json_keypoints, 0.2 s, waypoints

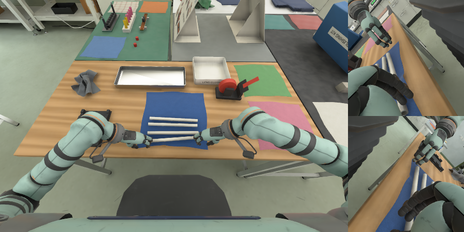R 303 -119 858, 0 5 -100, 14 99 5, 22, tips 13 23 104, 18 57 105, 4 60 105. L 295 127 848, 0 -5 -100, -15 99 -5, 30, tips 13 -18 104, 18 -60 105, 3 -61 105. Base. Head 0 52. Camera 133 0 1349, 51 0 -86, 0 -100 0
{"right": {"points": [302.8, -125.0, 977.9, 299.9, -139.9, 857.1, 305.8, -98.1, 859.1], "thumb": [13.0, 23.4, 103.6], "index": [17.7, 56.9, 104.7], "middle": [3.5, 59.6, 104.9]}, "left": {"points": [294.9, 133.6, 967.5, 291.1, 152.0, 846.4, 298.8, 102.9, 849.0], "thumb": [12.7, -18.3, 104.4], "index": [17.9, -60.3, 105.3], "middle": [3.1, -61.0, 105.2]}, "base": [0.0, 0.0, 0.000], "head": [0.000, 0.900]}

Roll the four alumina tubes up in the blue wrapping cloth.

{"right": {"points": [301.0, -121.1, 962.7, 297.8, -139.9, 841.6, 304.8, -90.1, 844.2], "thumb": [12.6, 17.6, 104.8], "index": [17.7, 60.4, 105.2], "middle": [3.5, 60.9, 105.3]}, "left": {"points": [300.3, 133.5, 957.8, 296.7, 151.9, 836.7, 303.7, 102.7, 839.2], "thumb": [12.9, -18.5, 104.4], "index": [17.9, -60.4, 105.3], "middle": [3.1, -61.1, 105.2]}, "base": [0.0, -0.1, 0.000]}
